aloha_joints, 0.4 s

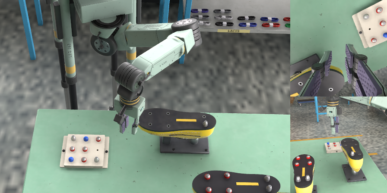R joints -47 115 72 99 61 102 -12, 677 -66 182, 0 0 -100, -72 -69 0, 25. Torso joints 555. Base. Camera 1590 -390 1460, -61 25 -76, 34 94 4
[-0.828, 2.015, 1.265, 1.721, 1.073, 1.781, -0.208, 0.21, 0.555, 0.000, 0.000, 0.000]

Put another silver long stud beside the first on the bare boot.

[-0.649, 1.961, 1.338, 1.784, 1.139, 1.702, -0.539, 0.21, 0.554, 0.000, 0.000, 0.000]
